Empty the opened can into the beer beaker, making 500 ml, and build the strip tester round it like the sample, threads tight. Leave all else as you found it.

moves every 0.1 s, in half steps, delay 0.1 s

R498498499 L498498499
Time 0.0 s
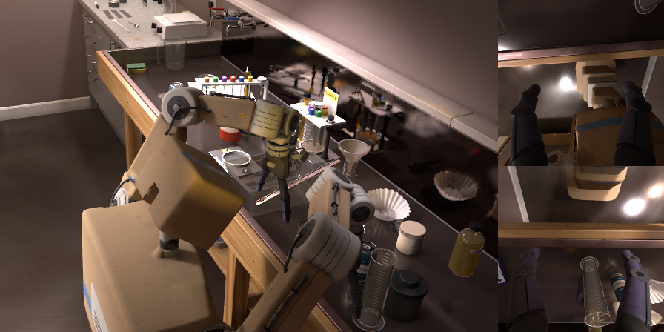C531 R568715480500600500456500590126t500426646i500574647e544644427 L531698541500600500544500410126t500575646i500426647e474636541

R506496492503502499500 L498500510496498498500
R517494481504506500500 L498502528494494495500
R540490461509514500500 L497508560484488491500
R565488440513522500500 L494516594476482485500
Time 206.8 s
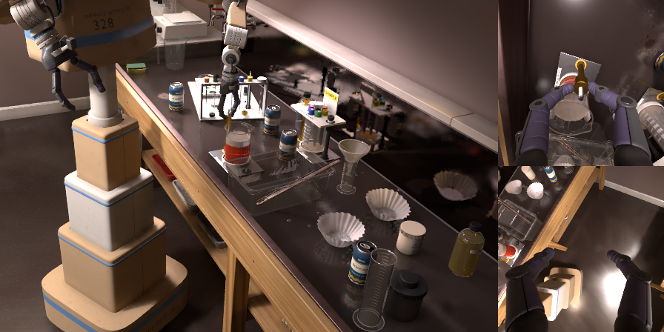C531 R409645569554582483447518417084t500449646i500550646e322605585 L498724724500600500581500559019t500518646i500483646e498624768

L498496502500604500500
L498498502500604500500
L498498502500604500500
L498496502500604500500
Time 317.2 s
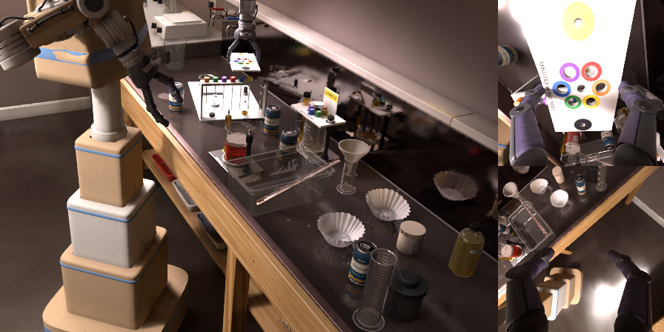C531 R465645558557582502477519404084t500449646i500550646e377605545 L510704822500600500599500513113t500566646i500436647e462618809

hold
hold
hold
hold
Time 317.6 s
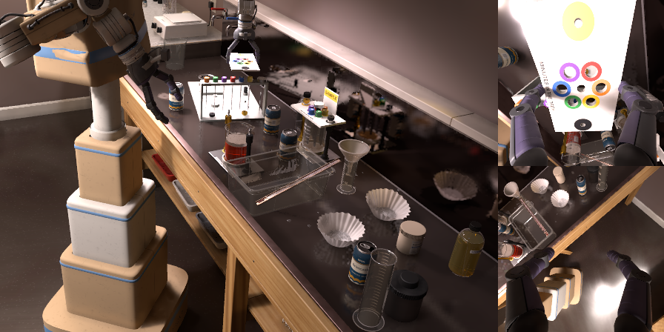C531 R464645559557582502477518404084t500449646i500550646e377605545 L510704823500600500599500513113t500566646i500436647e462618808

hold
hold
hold
hold
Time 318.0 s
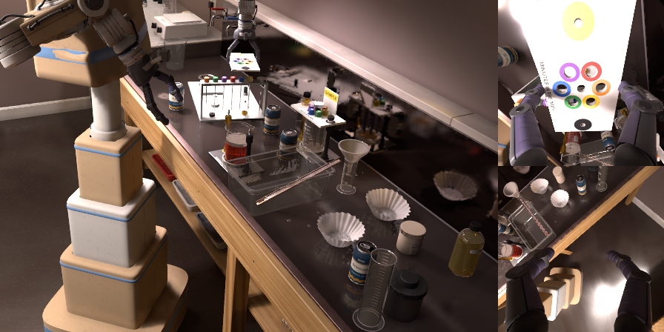C531 R464645559557582502477518404084t500449646i500550646e377605545 L510704823500600500599500513113t500566646i500436647e462618808

L505496481
L512498460
L521500429500500498500e513492489
L530502402e522492478
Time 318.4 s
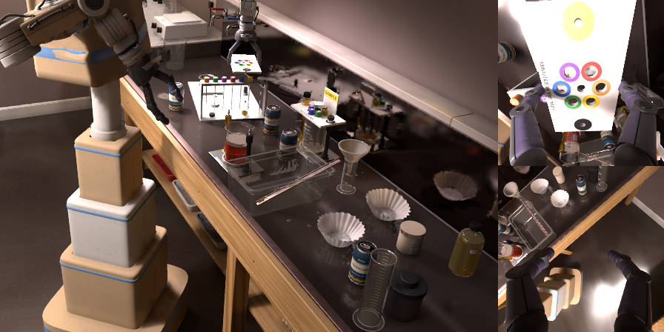C531 R465645559557582502477518404084t500449646i500550646e377605545 L513705815500600500599500513113t500566646i500436647e463618807

L531502380500498498500e537494468
L528500375500496500500e541496456
L523498370498494500500e542494453
L514500374498492500500e541494450
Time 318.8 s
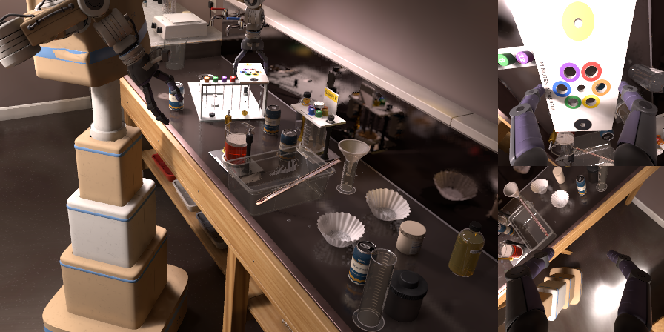C531 R465645559557582502477518404084t500449646i500550646e377605545 L519706792501600500599499516113t500566646i500436647e469617802

L506500372498490500500e540494446
L503500369500490500500e540500436
L495500373500490500500e541498432
L492498372498488500500e538498429
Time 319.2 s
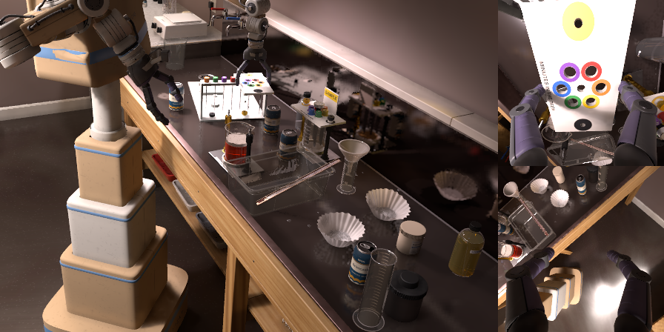C531 R464645559557582502477518404084t500449646i500550646e377605545 L521707765501600501597499522113t500566646i500436647e477616791

L485498373498486500500e537496423
L479498374500486500500e530500417
L475498375498484500500e529500412
L470500378498482501500e522500409
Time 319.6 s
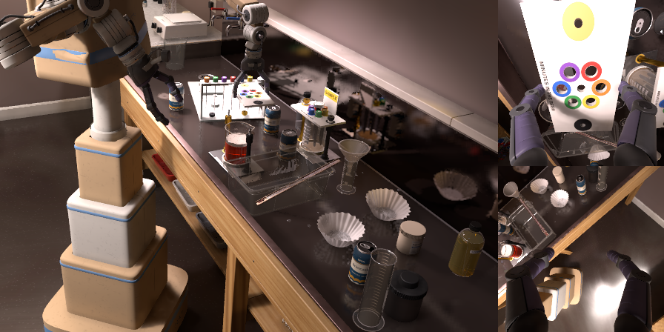C531 R464645558557582502477518404084t500449646i500550646e377605545 L518707737501600501595499532113t500566646i500436647e484615775

L462500376498482501500e517500403
L458502383500482502500e509506403
L463512407500484500500e501506418
L470520435498486500500e500514438
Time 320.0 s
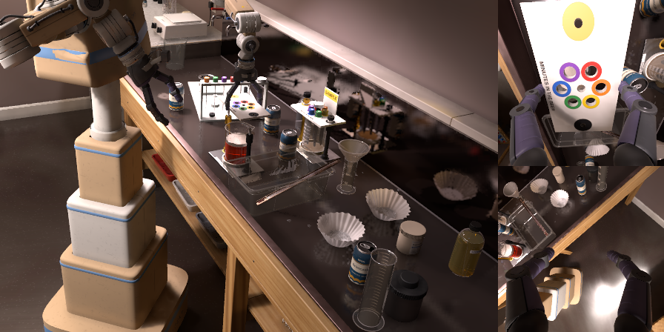C531 R464645558557582502477518404084t500449646i500550646e377605545 L511709711500600501590500544113t500566646i500436647e487615756

L483522467e498516465
L493520494
L497514503
L497508503
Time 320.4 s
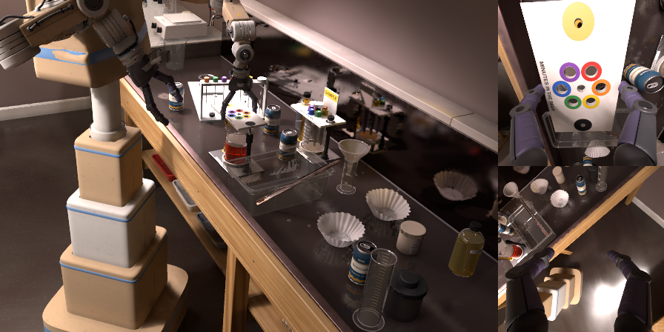C531 R464645558557582502477518404084t500449646i500550646e377605545 L508714705500600500587500548113t500566646i500436647e487619748

L498502501500500500500
hold
hold
hold
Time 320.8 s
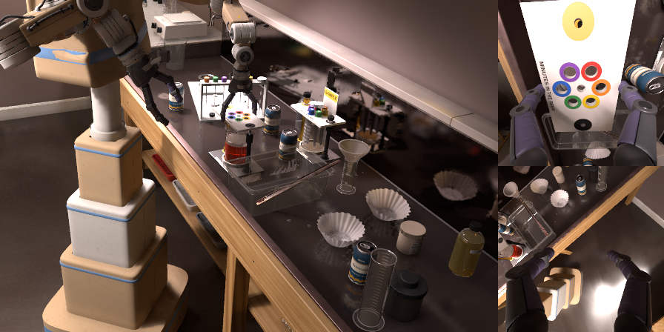C531 R464645558557582502477519404084t500449646i500550646e377605545 L508715705500600500587500548113t500566646i500436647e487619747

hold
hold
L499496506
L498496508
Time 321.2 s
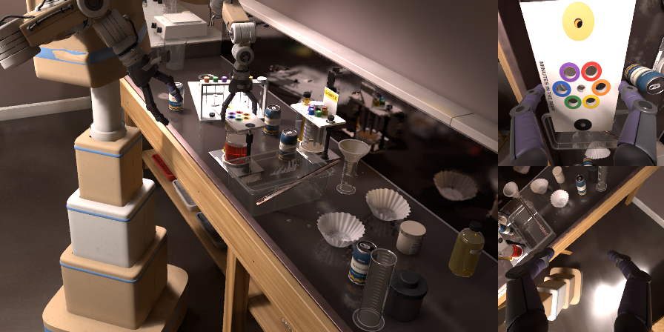C531 R464645558557582502477518404084t500449646i500550646e377605545 L508715705500600500587500548113t500566646i500436647e487619747

hold
hold
hold
hold
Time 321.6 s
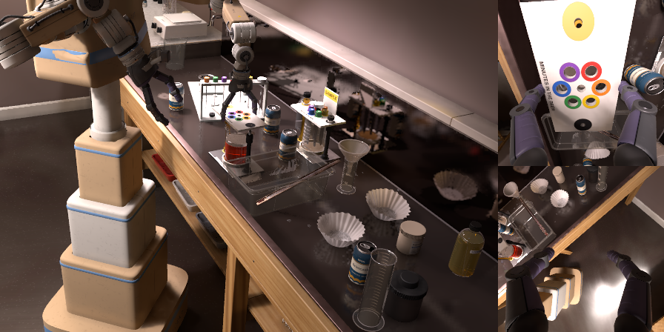C531 R464645558557582502477518404084t500449646i500550646e377605545 L508715705500600500587500548113t500566646i500436647e487619748

hold
hold
hold
hold
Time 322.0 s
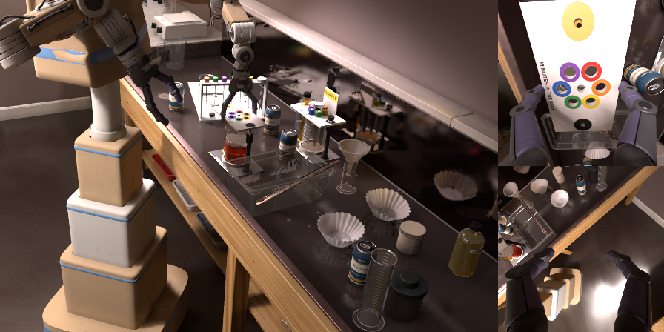C531 R464645558557582502477519404084t500449646i500550646e377605545 L508715705500600500587500548113t500566646i500436647e487619748

hold
L500498502
hold
L500500502
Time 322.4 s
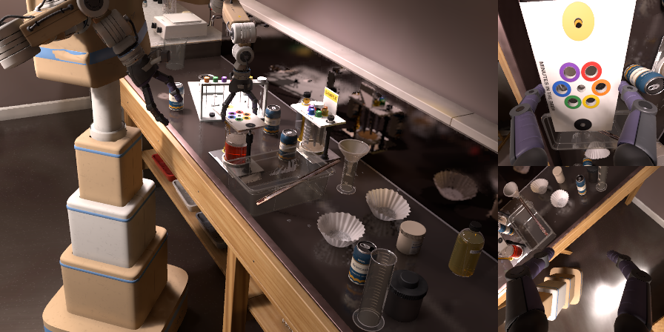C531 R464645558557582502477518404084t500449646i500550646e377605545 L508715705500600500587500548113t500566646i500436647e487619748

L499502504
L499502504
L497502503
L497502503
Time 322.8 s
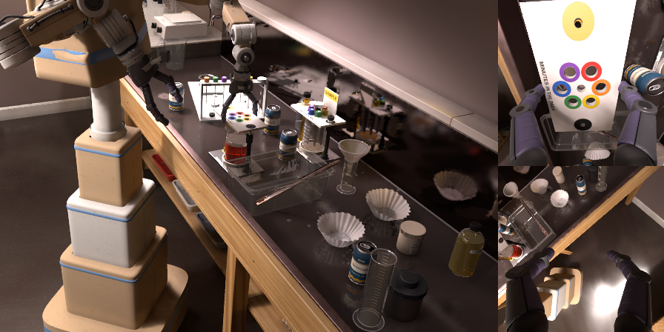C531 R464645558557582502477519404084t500449646i500550646e377605545 L509716705500600500587500548113t500566646i500436647e487620747

L497502503
hold
hold
hold
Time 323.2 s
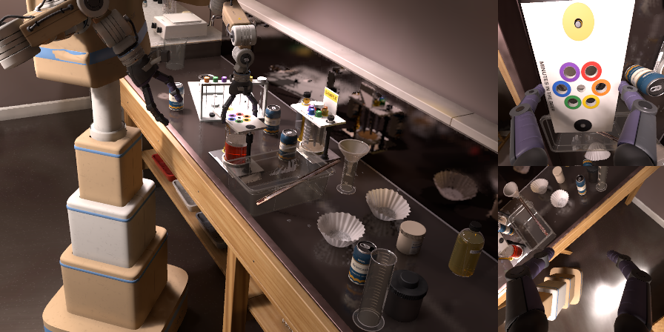C531 R464645558557582502477518404084t500449646i500550646e377605545 L509717705500600500588500548113t500566646i500436647e487621747

L498498501
L498502501
L497506503
L497510503
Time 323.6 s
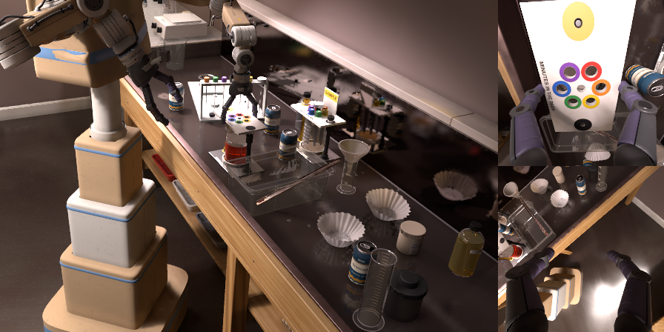C531 R464645558557582502477518404084t500449646i500550646e377605545 L509718705500600500587500548113t500566646i500436647e487621747

L499512504
L499514504
L497510503
L498506501
